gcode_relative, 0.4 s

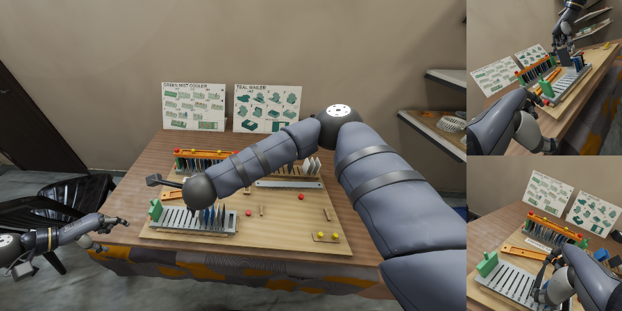R 472 58 971, 8 29 -95, 97 -25 0, 34, tips 15 13 124, 15 79 125, 6 45 63, -10 43 56, -22 42 51. L 435 316 882, 2 -43 -90, -69 65 -32, 47, tips 15 -4 124, 15 -88 126, 6 -43 74, -10 -40 66, -22 -39 59. Base. Head -10 41. Camera 132 -14 1436, 74 -13 -66, -18 -98 0

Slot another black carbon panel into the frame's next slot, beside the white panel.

T1 G91 G1 X-1.0 Y0.2 Z-32.4 A-0.3 B0.2 C-0.1 S18.8
T1 M100 (thumb) 1.2 -0.1 0.2
T2 G91 G1 X0.0 Y0.0 Z0.0 A0.0 B0.0 C0.0 S46.7
